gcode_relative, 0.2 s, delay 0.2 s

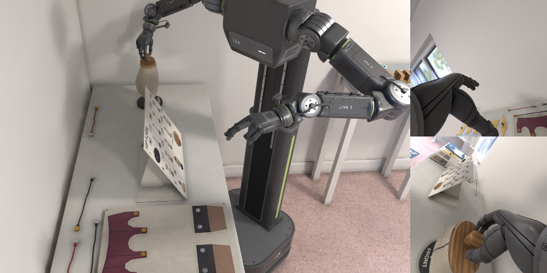R 99 -623 272, 0 0 -100, 93 37 0, 42, tips 12 12 105, 20 66 105, 5 66 105, -9 34 55, -18 34 49. L 471 260 463, 50 -35 -79, -81 14 -57, 81, tips 13 10 103, 20 -89 104, 5 -89 105, -8 -33 56, -18 -33 50. Base. Camera 1168 784 1124, -58 -54 -60, -70 71 4

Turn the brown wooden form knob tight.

T1 G91 G1 X0.0 Y0.0 Z0.0 A0.0 B0.0 C0.0 S33.2
T1 M100 (thumb) 1.0 4.9 0.0
T1 M100 (index) 0.0 -5.7 0.0
T1 M100 (middle) 0.0 -4.6 0.0
T1 M100 (little) 0.9 -1.2 1.1
